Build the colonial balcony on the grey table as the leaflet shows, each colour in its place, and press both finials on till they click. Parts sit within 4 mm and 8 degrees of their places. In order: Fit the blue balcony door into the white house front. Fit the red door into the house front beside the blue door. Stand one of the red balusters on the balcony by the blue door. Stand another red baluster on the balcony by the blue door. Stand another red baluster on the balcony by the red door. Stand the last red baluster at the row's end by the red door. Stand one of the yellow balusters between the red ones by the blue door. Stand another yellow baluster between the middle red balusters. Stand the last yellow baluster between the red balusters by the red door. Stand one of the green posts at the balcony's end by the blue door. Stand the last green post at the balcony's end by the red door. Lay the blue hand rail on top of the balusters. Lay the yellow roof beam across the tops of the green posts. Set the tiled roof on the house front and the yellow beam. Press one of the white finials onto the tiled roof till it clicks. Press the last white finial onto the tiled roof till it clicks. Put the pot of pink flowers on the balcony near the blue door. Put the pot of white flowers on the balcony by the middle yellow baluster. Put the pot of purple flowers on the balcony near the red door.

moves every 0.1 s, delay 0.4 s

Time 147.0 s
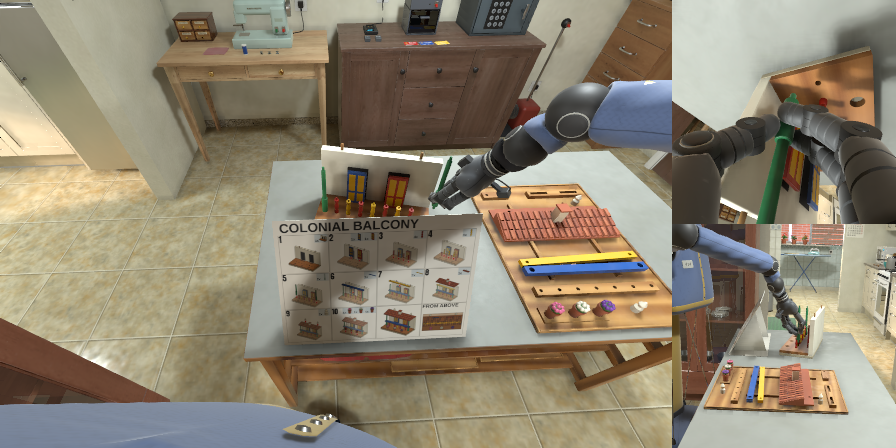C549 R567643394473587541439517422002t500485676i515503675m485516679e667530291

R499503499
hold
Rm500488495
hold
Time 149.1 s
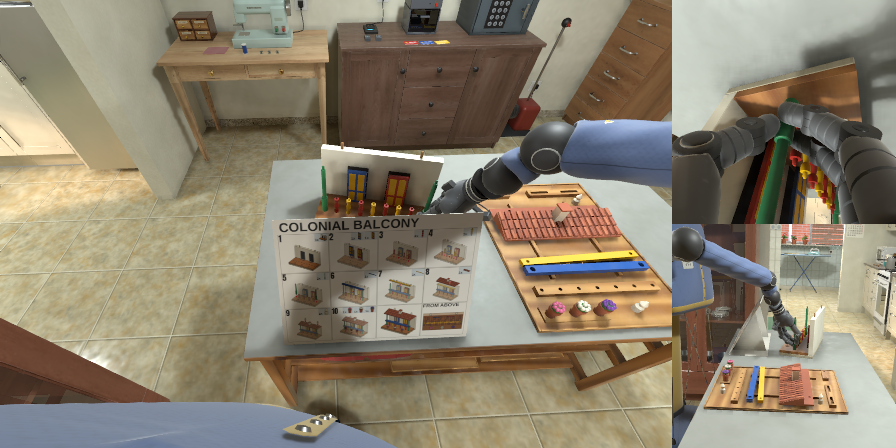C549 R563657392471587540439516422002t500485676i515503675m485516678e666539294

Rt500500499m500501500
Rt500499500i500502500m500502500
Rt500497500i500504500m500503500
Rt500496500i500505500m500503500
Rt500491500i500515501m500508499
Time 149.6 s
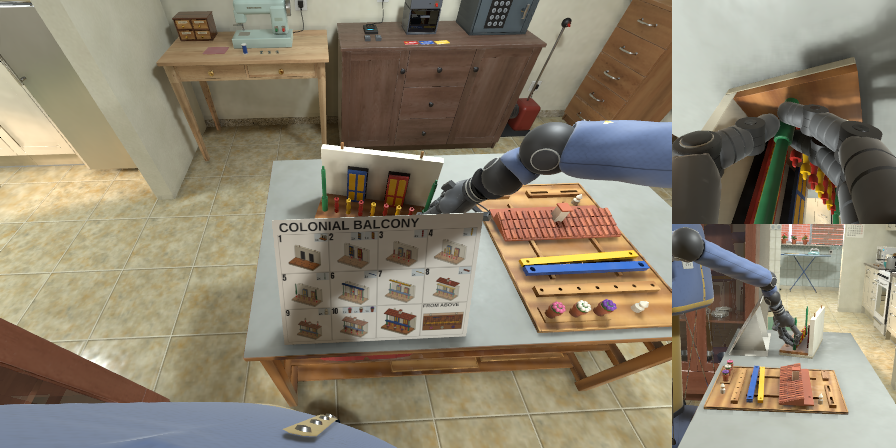C549 R564657392471587540439516422003t500484676i515503675m485516679e666539294

Rt500494500i500515502m500505499
Ri500513503m500503500
Ri500507502
R499499499i500504501
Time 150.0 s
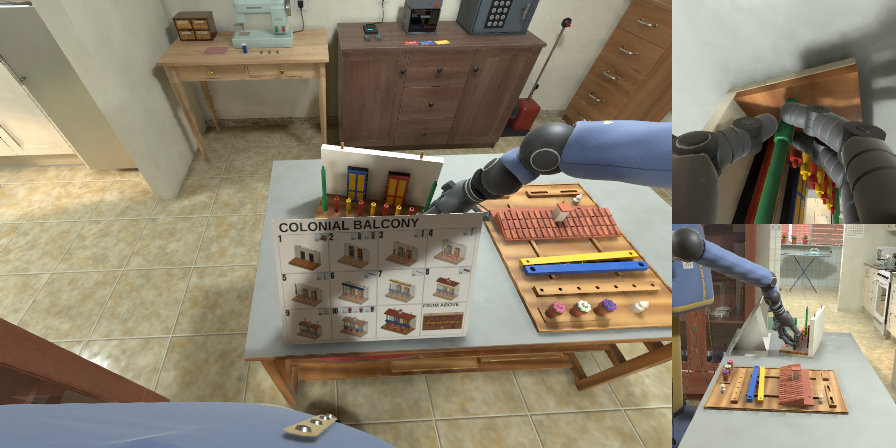C549 R564657392471587540439516422011t500480676i515507675m485520679e666539294

R501493496
R504483491e507491489
R511474487t500499500e512483480
R519469483500499499500
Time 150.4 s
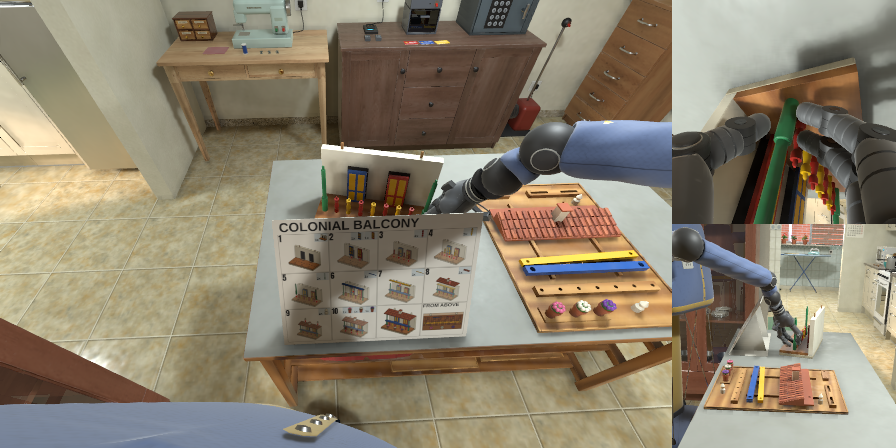C549 R564657392471587540439516422026t500475676i515522678m485525678e666539294

R531473482499497498500
R542481483497494496500e518485466
R549490483496492494500e515487469
R552496483495490493500e512487472
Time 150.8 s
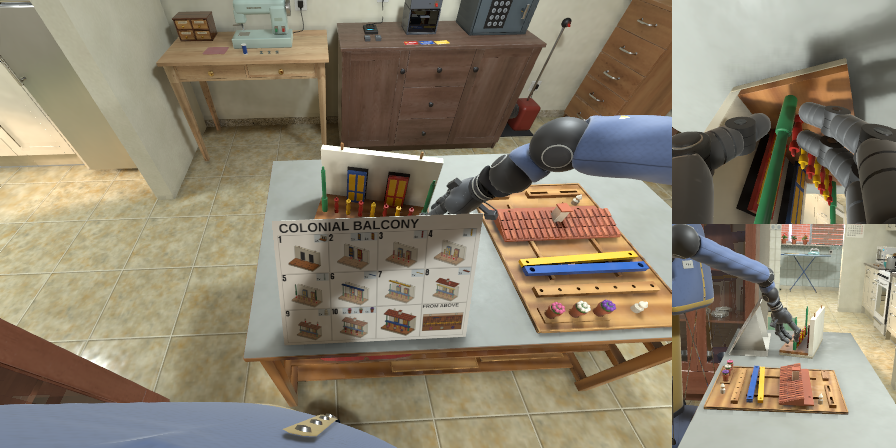C549 R567650388471587541439516422027t500475676i515524678m485525678e671533286

R552500483495489492500e510489475
R553500483495489492500e508490478
R552501482494489491500e506491483
R553502483494488491500e504491486
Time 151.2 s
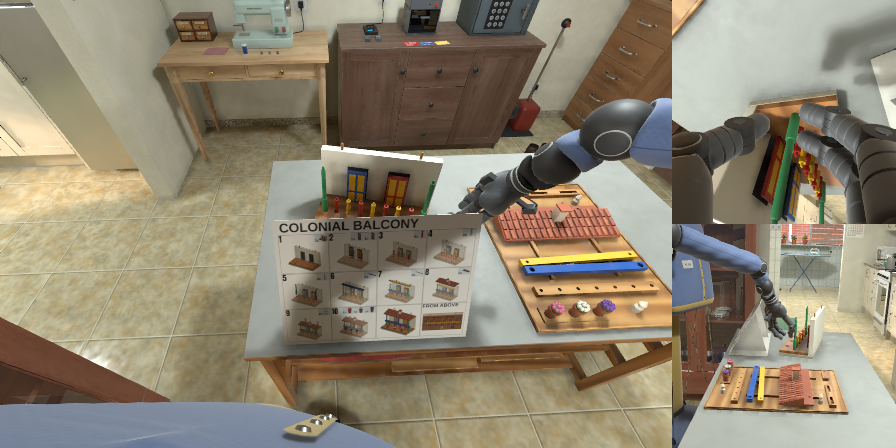C549 R585643381473590535448517416027t500474676i515524678m485525678e677527273

R552504483494488491500e503491488
R553503483495488491500e501489490
R552504483495488490500e501491492
R552504483495489490500e504503491
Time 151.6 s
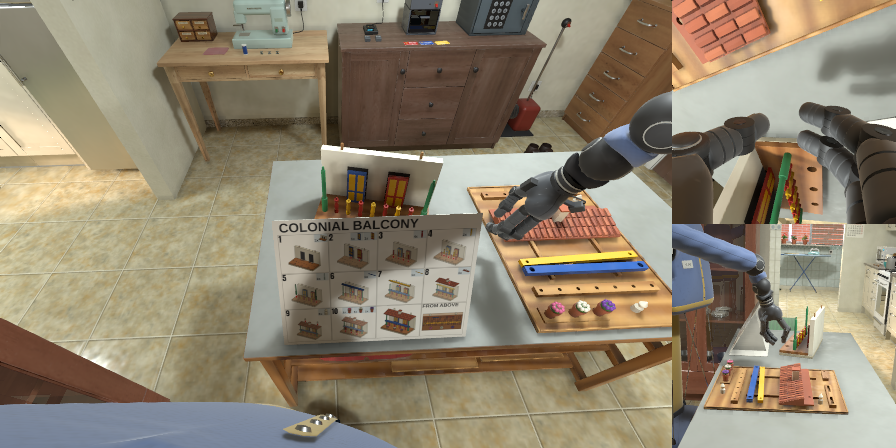C549 R608644373479594525464516408027t500474676i515524678m485525678e680523264

R552506482494489491500e506511491
R552507482494489491500
R549510484495490491500e505511494
R545513486496491492500e506516493
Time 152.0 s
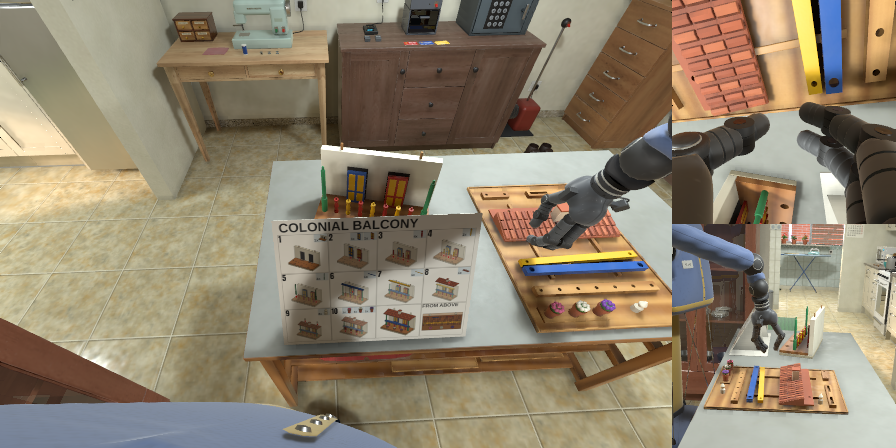C549 R631646366487598515483513402027t500474676i515524678m485525678e682520259

R537518487497493494500
R528521490498496496500
R517521494
R506517497
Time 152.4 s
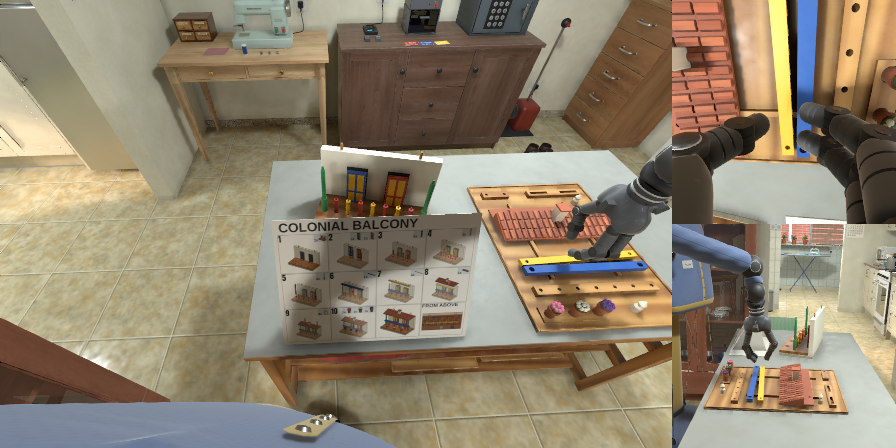C549 R652650359496600508499508400027t500474676i515524678m485525678e684525254

R500510500500500499500
hold
hold
R499498499
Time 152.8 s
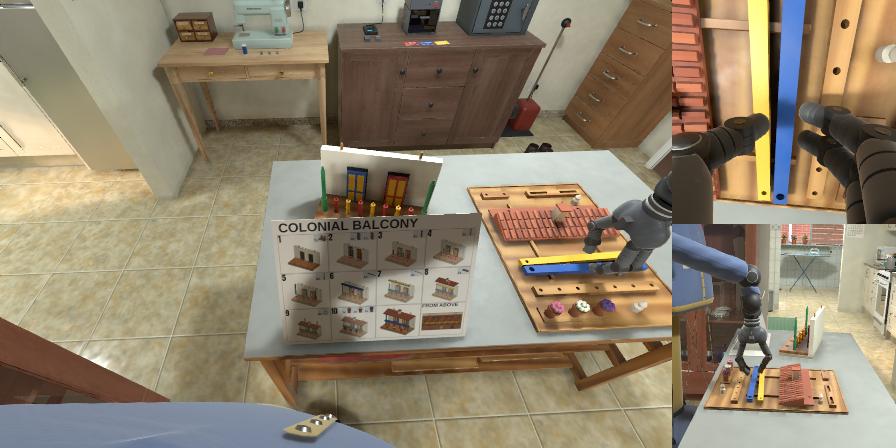C549 R663659356499600505505505400027t500474676i515524678m485525678e685529254

hold
R499499499
R499503500500500499500
R499507499
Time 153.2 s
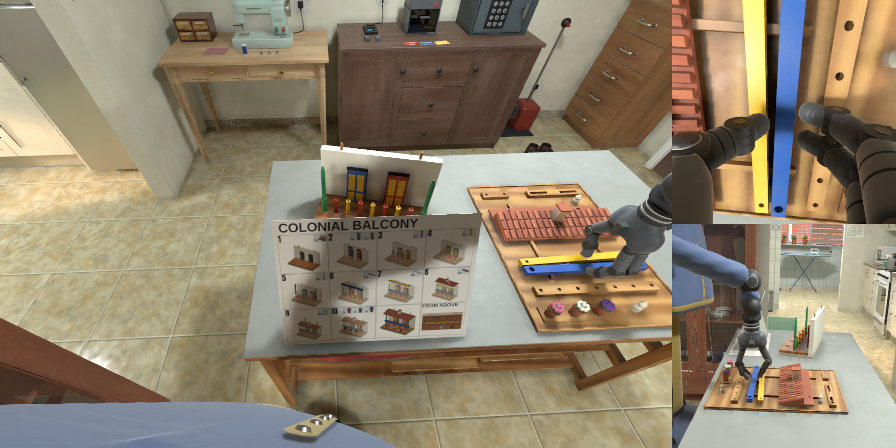C549 R663661356500600505505505400027t500474676i515524678m485525678e685530254

R499508497
R499507494
R499506492
R499505492
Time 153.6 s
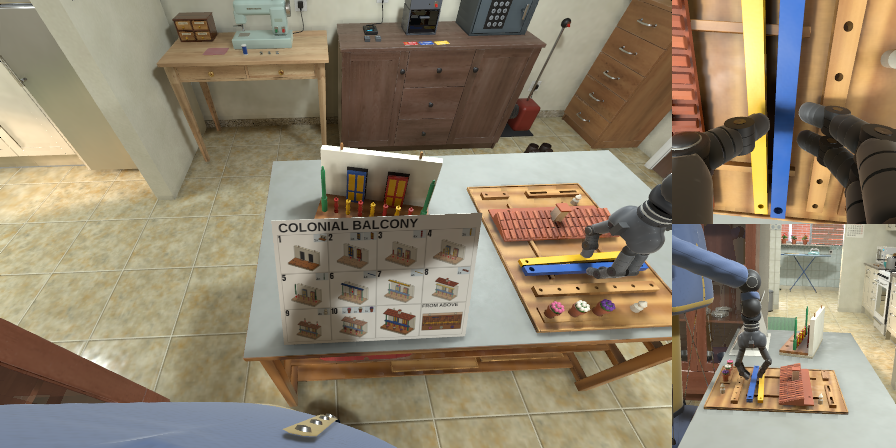C549 R663662356501600505505505400027t500474676i515524678m485525678e685531255

R499509493500500500500t500501501
R499512496t500502501
R499511498
hold
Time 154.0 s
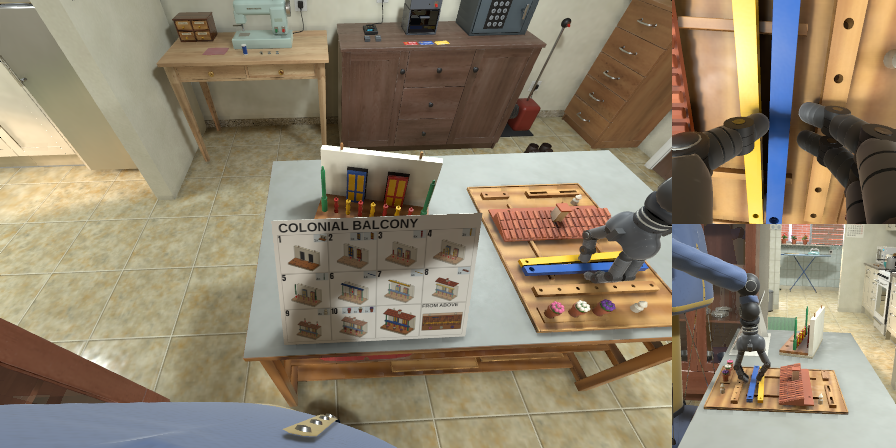C549 R663665354501600506505505400029t500473676i515524678m485525678e686532253

Ri500503501
Rm500504501
Ri500504501
Rt500506500i500498501m500498501
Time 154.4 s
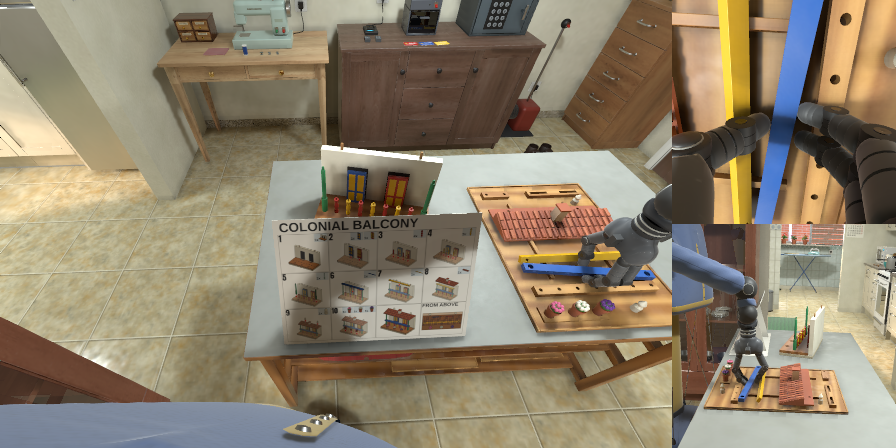C549 R663668353501600505505505400024t500475677i515522677m485521677e686533253

Rm500497501
Rt500501500i500502501m500497501
Rm500496500
Rt500507498i500498500m500498499
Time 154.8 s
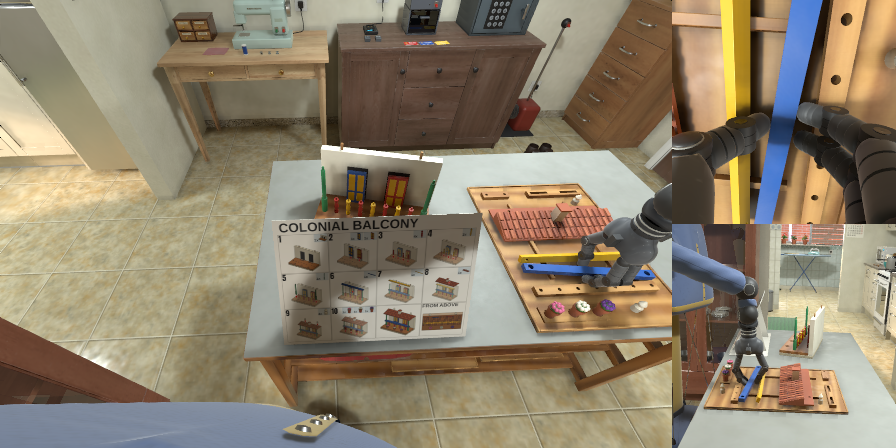C549 R663668353501600505505505400023t500475677i515521677m485521677e686533253

Rt500514496i500494499m500494498
Rt500519493i500490497m500491496
Ri500489496m500489495
Rm500488495
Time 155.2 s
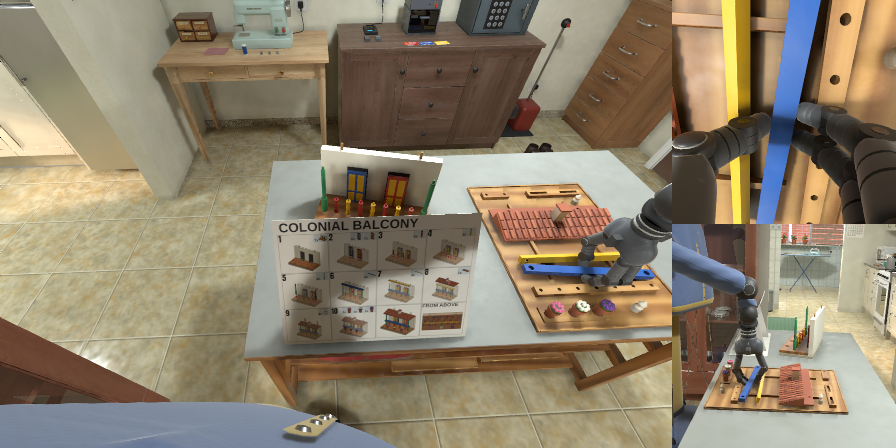C549 R663668353501600505505505400020t500476677i515520677m485517678e686533253

R499499499
R499495499
R499486500
R496475502e499489498
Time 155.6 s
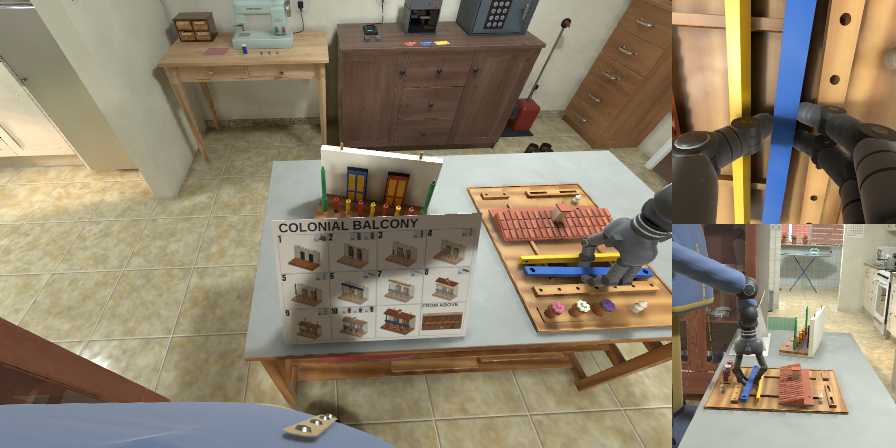C549 R663668353501600505505505400016t500480677i515520677m485518678e686533253

R486469505e496485505
R474467509
R463466514500501500500
R456467516
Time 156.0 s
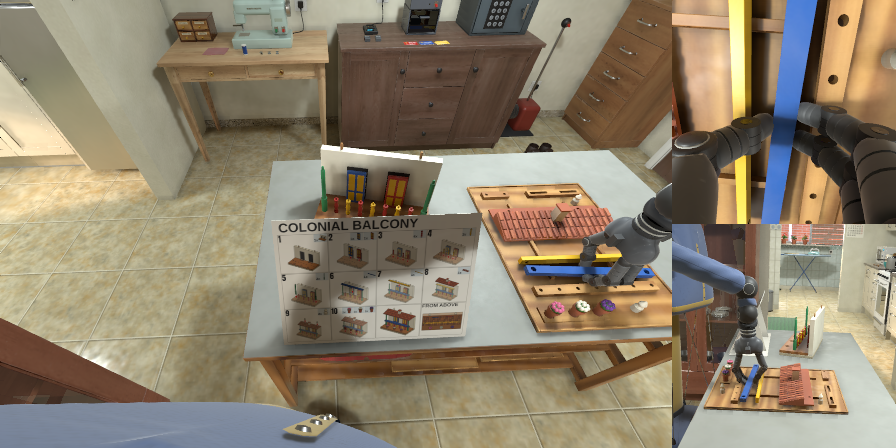C549 R663665353501600505505505400017t500480677i515520677m485518678e686531252

R452469517499502500500e487484527
R452471516499502500500e485483529
R450473517500502500500e484484529
R449475517500502500500
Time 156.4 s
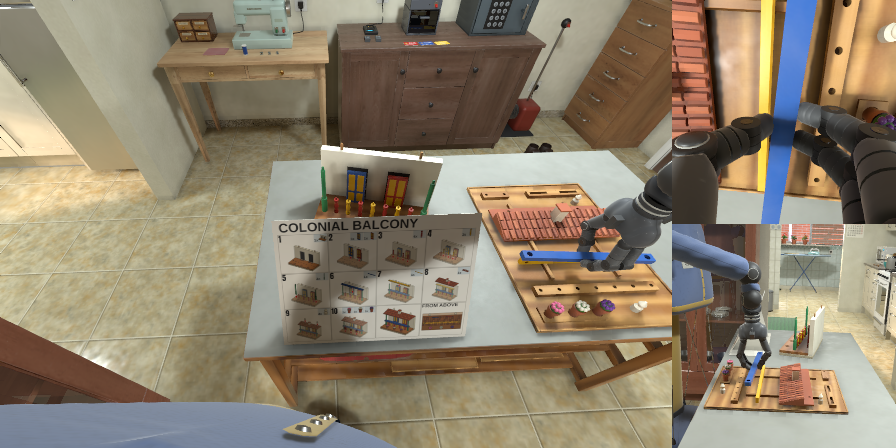C549 R652651357501600506504506400017t500480677i515520677m485518678e683524258

R448477517500503500500
R448478517500503501500
R447480517499503501500e478489533
R447481517499503500500e475488535
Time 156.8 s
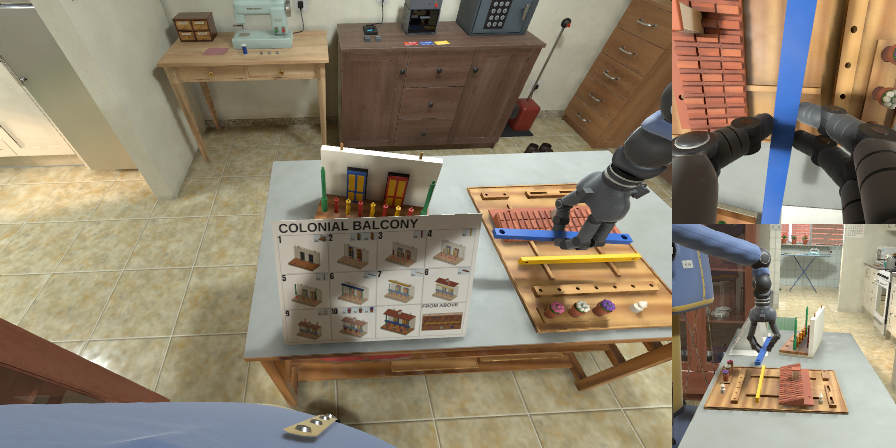C549 R631640365501600506501506400016t500480677i515520677m485518678e676517270

R446480518500503500500e473488535
R446480518500503500500
R447481517500503501500e468481532
R446482517500503501500e463474531
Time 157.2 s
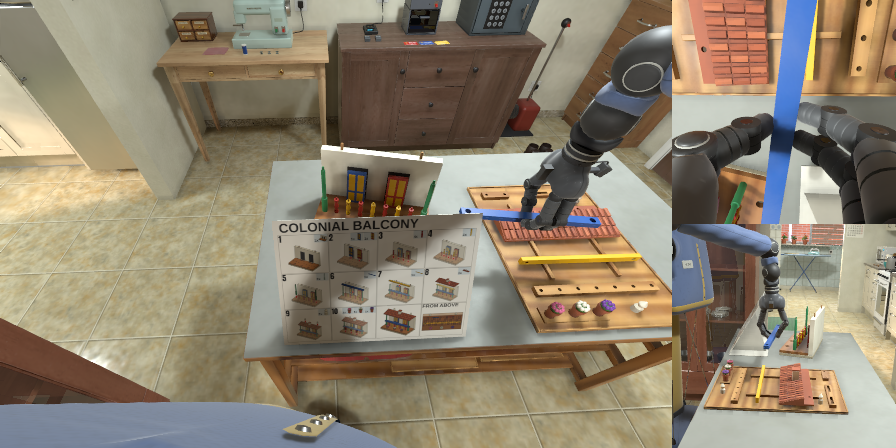C549 R610631372501600505496505400016t500480677i515520677m485518678e666511285

R447481517500503500500e463479530
R446481517500503500500e466489529
R447481517500503501500e466493528
R448482517501503501500e465493527
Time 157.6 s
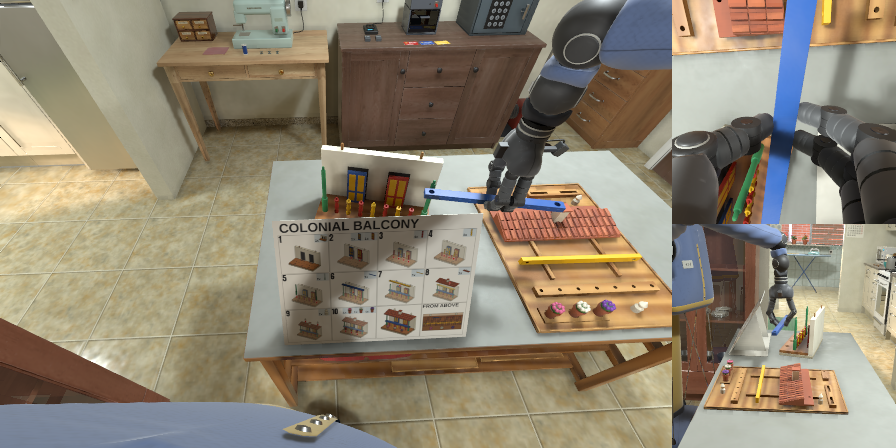C549 R588624379502600505492505400016t500480677i515520677m485518678e652502299

R446483517501503500500e461490527
R446484517500503500500e453480524
R446486517500502500500e452482523
R448488517501502500500e458492522
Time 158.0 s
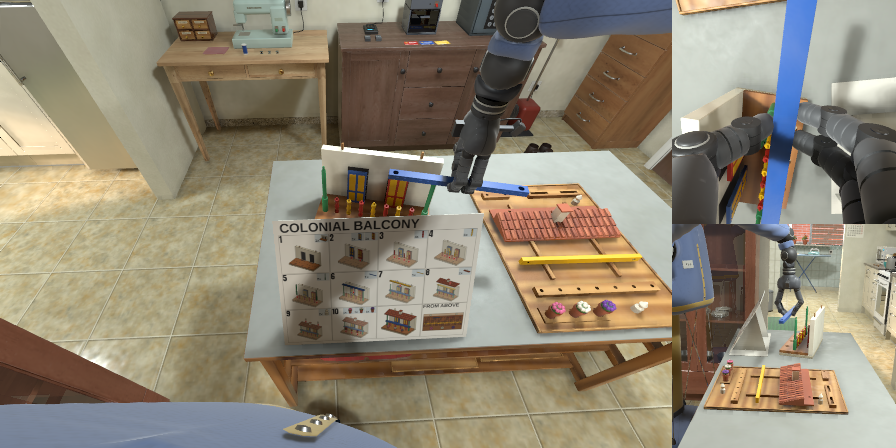C549 R566616387502600505487505401016t500480677i515520677m485518678e636497311

R454495515501503501500e465503522
R461503512e470508520
R469513509500501501500
R475519507
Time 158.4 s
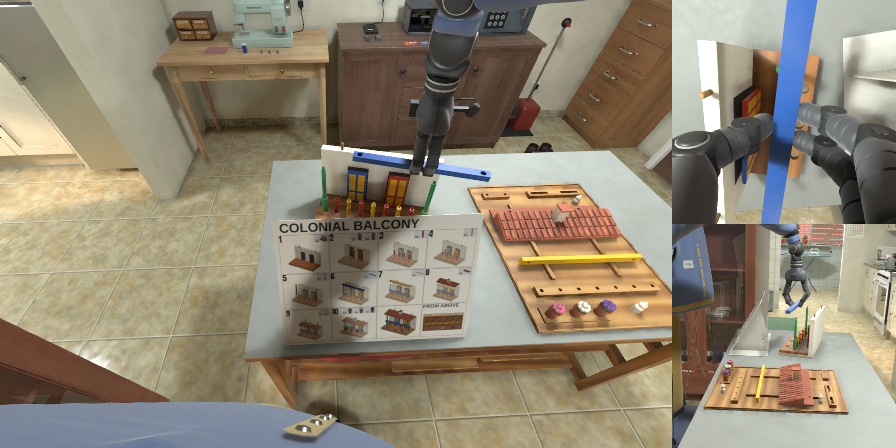C549 R544611394502600505483505402016t500480677i515520677m485518678e616490321

R485519503
R494514500501500500500
R499507499
hold
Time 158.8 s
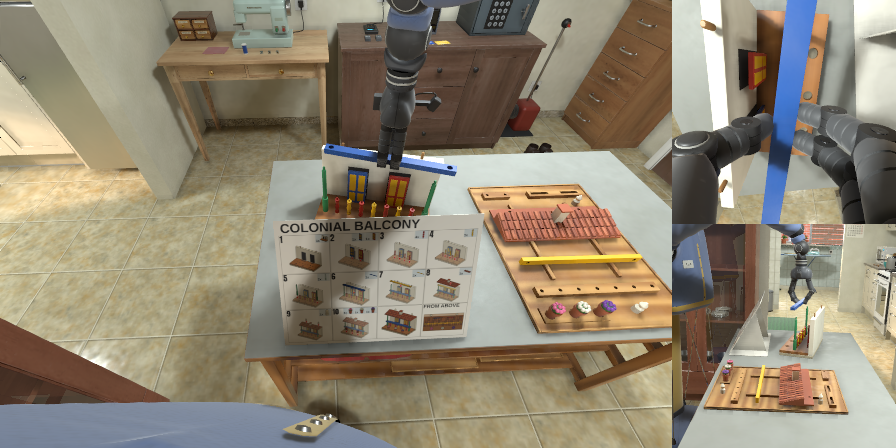C549 R529614399502600504480505402016t500480677i515520677m485518678e606494329

hold
hold
hold
R499501499500497498500
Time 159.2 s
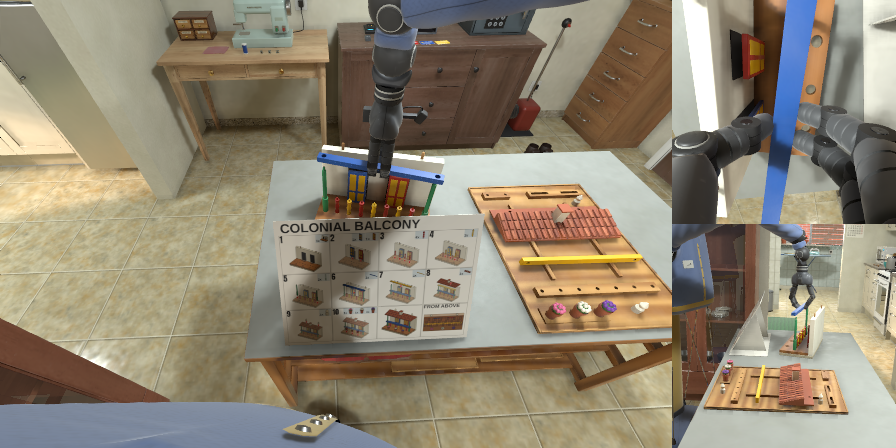C549 R526619400502600505480505402016t500480677i515520677m485518678e605497330

R499503499499494497500
R498504499499495497500
R499504499
R499505499
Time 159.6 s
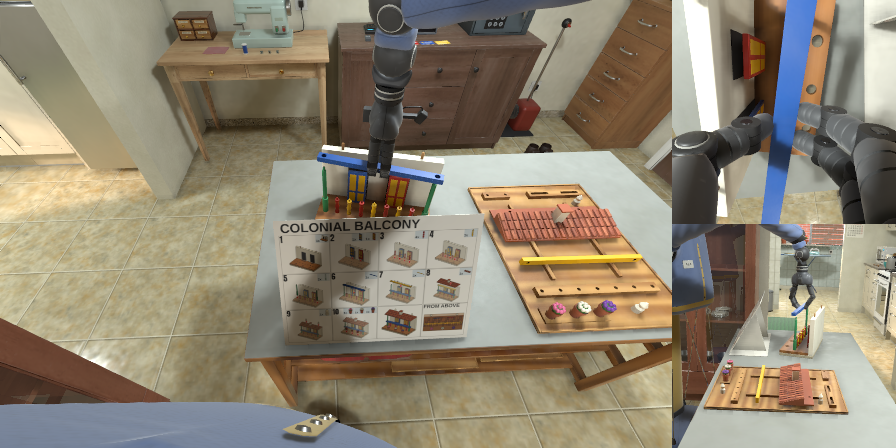C549 R526619400502600505482506402016t500480677i515520677m485518678e604497330

R499505499
R498505499
R498505499
R498505499
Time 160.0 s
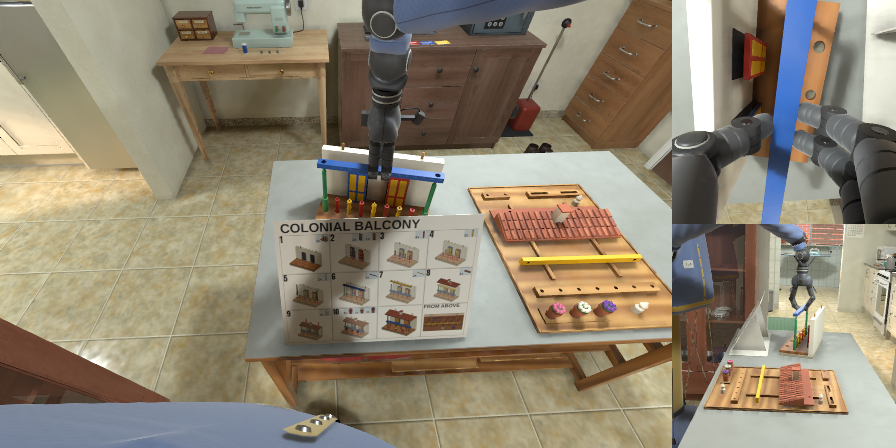C549 R527622400505600504486505401016t500480677i515520677m485518678e602497331

R499504499
R499504499
R499505500
R499505500
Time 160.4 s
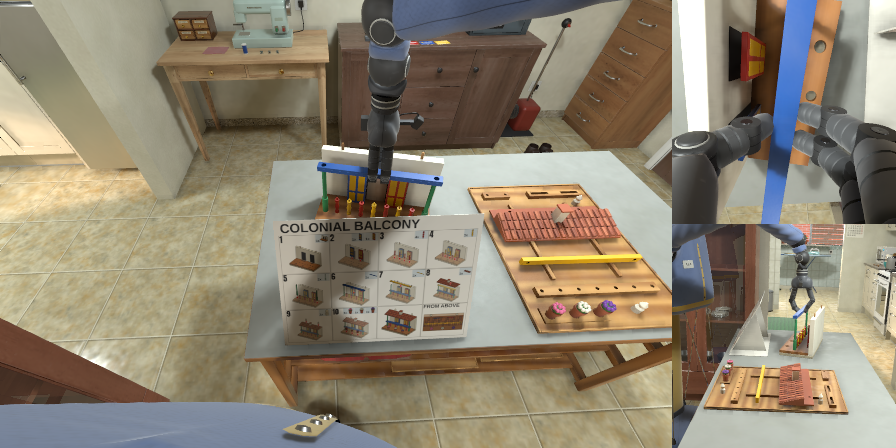C549 R526624400505600504486505401016t500480677i515520677m485518678e602499332

R499505499
R498503499
hold
hold
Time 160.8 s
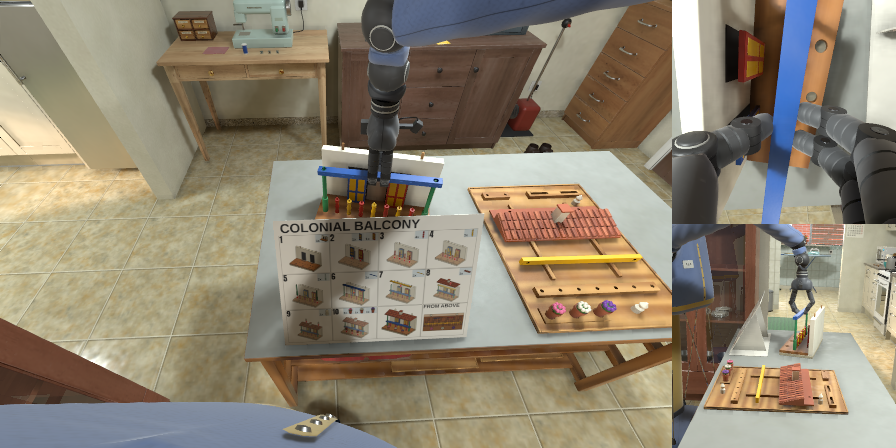C549 R526627400505600504486505401016t500480677i515520677m485518678e602500333

hold
hold
R499510500
R500522500501500501500e502515505
